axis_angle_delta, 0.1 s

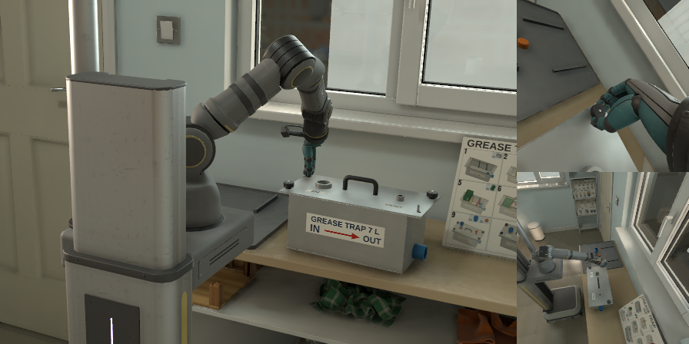R 554 -80 170, -1 0 -100, 94 34 -1, 19, tips 10 24 104, 18 56 105, 3 54 104. Base. Camera -1167 -706 692, 88 39 -28, 42 -91 3

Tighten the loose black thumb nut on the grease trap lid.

position: 0.0 0.0 0.0; rotation: 0.00 -0.01 -1.00 25.5; gripper: 0.4; thumb: 0.5 1.9 -0.6; index: -0.1 -1.3 -0.4; middle: 0.1 -0.5 -0.2
